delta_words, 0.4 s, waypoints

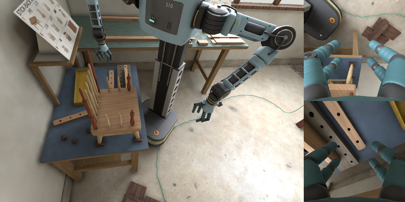R -316 775 1052, 8 100 -4, -90 9 42, 60, tips 19 -38 131, 19 38 131, -19 38 131, -19 -38 131. L 343 731 504, -20 98 -4, 18 0 -98, 50, tips 19 33 131, 19 -33 131, -19 -33 131, -19 33 131. Base. Camera 1595, 7 77 63, 100 -9 0

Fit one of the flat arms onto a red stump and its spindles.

R right 24 down 106 near 21 tipaway 3 ccw 32 tipright 2 open 1t500500500i500500500m500500500r500500500 L right 0 close 1t500500500i500500500m500500500r500500500 B500500500
